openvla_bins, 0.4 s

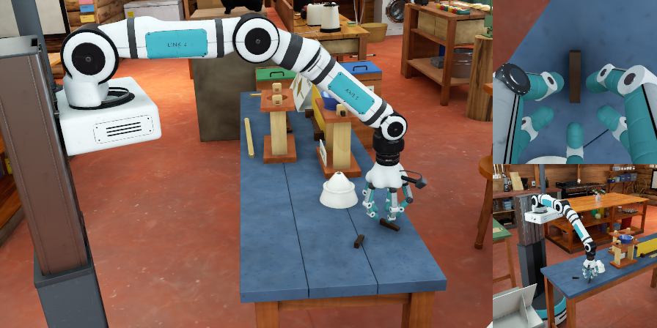R 376 130 1305, 7 91 41, -98 -2 22, 45, tips 0 -31 147, 29 -9 147, 18 25 146, -18 25 146, -29 -9 146. Base. Camera 713, -7 -91 -40

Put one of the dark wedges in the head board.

128 135 131 128 128 128 74 128 128 128 128 128 128 128 128 128 128 128 128 128 128 128 128 128 128
